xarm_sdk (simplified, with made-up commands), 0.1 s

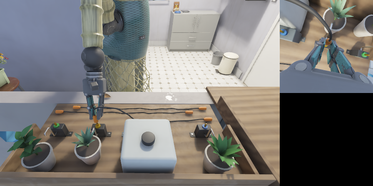R 628 -619 118, 38 -32 -87, -65 -76 0, 17. Camera 1051 -733 559, -59 49 -64, 64 77 0
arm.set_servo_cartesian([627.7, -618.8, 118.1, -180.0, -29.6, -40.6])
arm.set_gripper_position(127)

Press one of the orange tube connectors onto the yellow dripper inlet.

arm.set_servo_cartesian([628.8, -618.2, 110.6, -180.0, -29.7, -40.5])
arm.set_gripper_position(0)
